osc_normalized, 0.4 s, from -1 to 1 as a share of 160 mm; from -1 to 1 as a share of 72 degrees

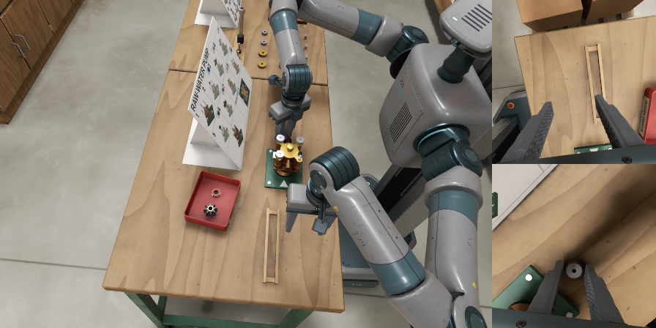R 465 -3 24, 0 0 -100, -82 -57 0, 34. L 451 396 171, 0 0 -100, 100 -6 0, 67. Base. Camera 633 735 944, -4 -56 -83, -100 -2 6

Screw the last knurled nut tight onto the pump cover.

[-0.001, 0.002, -0.023, 0.000, 0.000, 0.000, 0.47, 0.000, 0.000, 0.000, 0.000, 0.000, 0.000, -0.04, 0.000, 0.000, 0.000]
